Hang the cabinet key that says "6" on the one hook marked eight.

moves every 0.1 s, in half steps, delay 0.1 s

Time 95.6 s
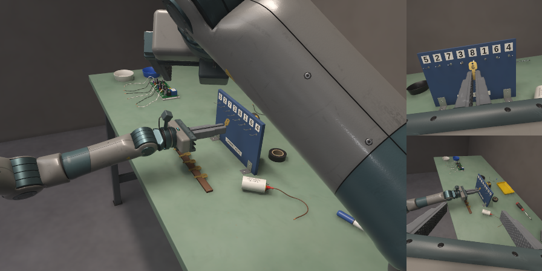C531 R509546374505557582600497496128e554557271 L526636492590503543543500410007e388644428

hold
L498498497
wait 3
L508492502
L519488505e530490496
L522490505e535490495
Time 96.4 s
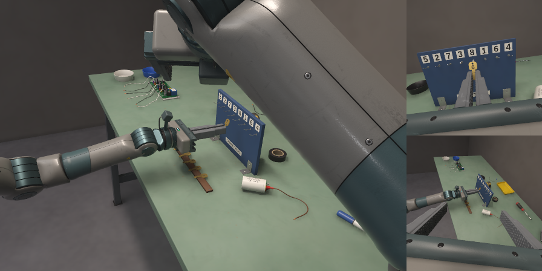C531 R508546374505557582600497496128e554557271 L527636492590503543543500410007e389644428

L518496506e531494493
L512500504e525496494
L510502505e523496495
L510504505
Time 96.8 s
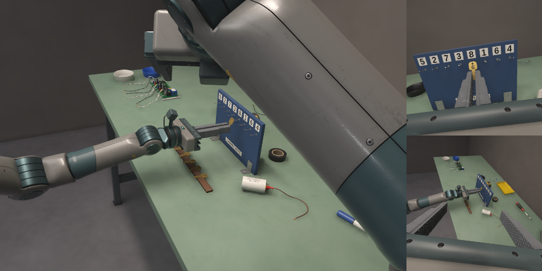C531 R509546374505557582600497496128e554557271 L530635493590503543543500410007e393643427

L513506506
L515504505
L515502505
L509500504e520494497
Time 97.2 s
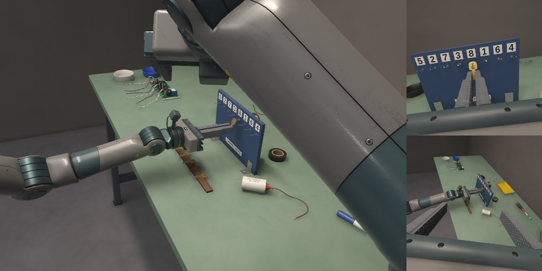C531 R509546374505557582600497496128e554557271 L532636494590503543543500410007e396642427

hold
hold
hold
hold
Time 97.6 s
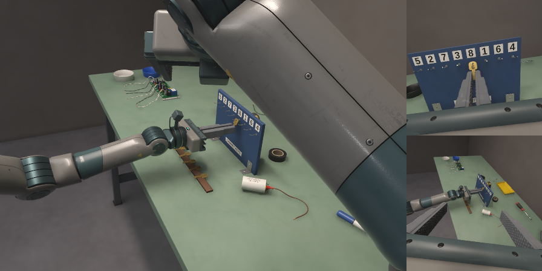C531 R509546374505557582600497496128e554557271 L534636495590503543543500410007e398642426

hold
L499496498500500500517
hold
hold
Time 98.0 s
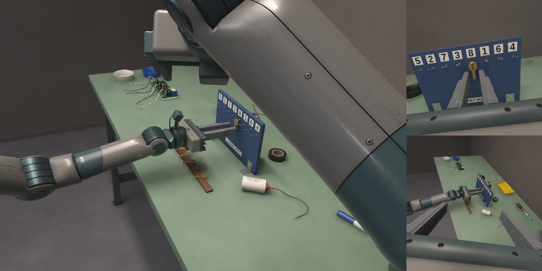C531 R509546374505557582600497496128e554557271 L534637495590503543543500410024e398642426

hold
L491498496
L479498489
L460498480499500503540e475534478
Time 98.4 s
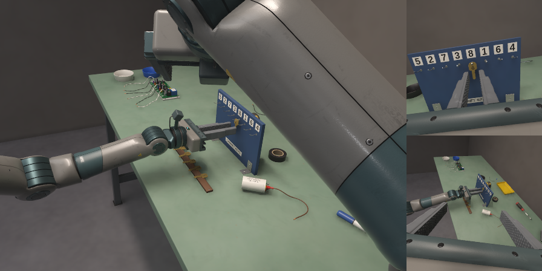C531 R509546374505557582600497496128e554557271 L534636494590503543543500410024e398642426

L436492468496500509540e461548467
L413486457491500520540
L392476449487500529540
L399476454487500529540
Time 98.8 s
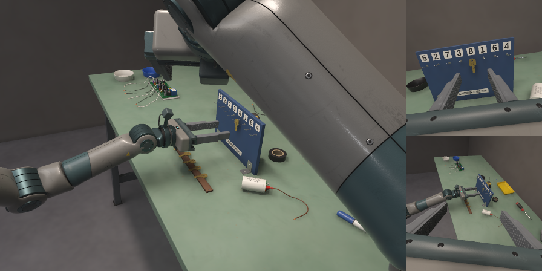C531 R509546374505557582600497496128e554557271 L524635489590510543543500410064e392649422

L430484470491500520540
L466492483496500509540
L490496495499500503540
L498498497500500500534
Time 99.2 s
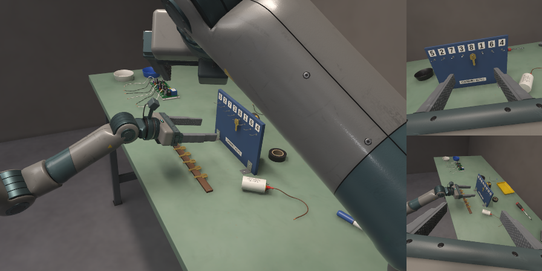C531 R508546374505557582600497496128e554557271 L513633484588522542543500410104e383651422

hold
L496498498500500500500
hold
hold
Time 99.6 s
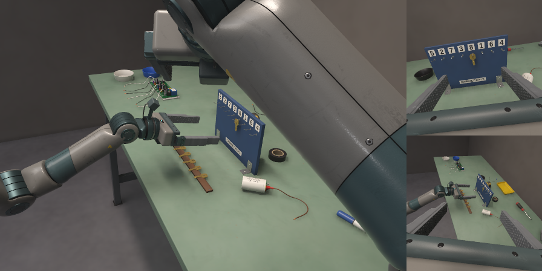C531 R509546374505557582600497496128e554557271 L513633484588522542543500410128e383652422

hold
hold
hold
hold
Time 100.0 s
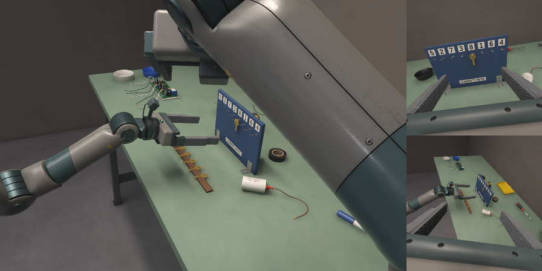C531 R509546374505557582600497496128e554557271 L513633484588522542543500410128e383652422

hold
hold
hold
hold
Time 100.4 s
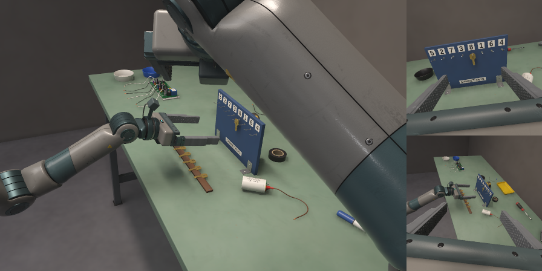C531 R509546374505557582600497496128e554557271 L513633484588522542543500410128e383652422

done
